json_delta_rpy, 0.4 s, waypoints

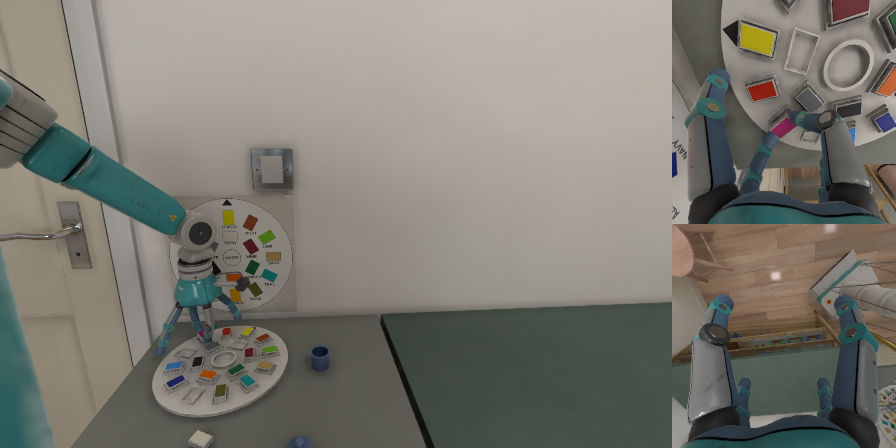R 360 -453 404, 0 0 -100, 0 100 0, 126, tips 0 -73 123, 72 0 123, 0 72 123, -72 0 123. L 297 655 29, 0 1 -100, 7 -100 -1, 22, tips 0 18 123, 75 0 122, 0 -17 123, -78 0 121. Base. Head 49 15. Camera 137 70 397, 64 73 -25, 75 -66 0

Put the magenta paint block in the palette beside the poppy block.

{"right": {"position": {"x": -0.1, "y": -0.1, "z": 0.0}}, "left": {"position": {"x": 0.4, "y": -0.6, "z": -5.9}, "grip": 0.06, "thumb": {"thumb_x": 0.0, "thumb_y": -10.3, "thumb_z": -4.5}, "index": {"index_x": 0.6, "index_y": 0.0, "index_z": 0.2}, "middle": {"middle_x": 0.0, "middle_y": 13.7, "middle_z": -6.6}, "ring": {"ring_x": 0.4, "ring_y": 0.0, "ring_z": 0.2}}}
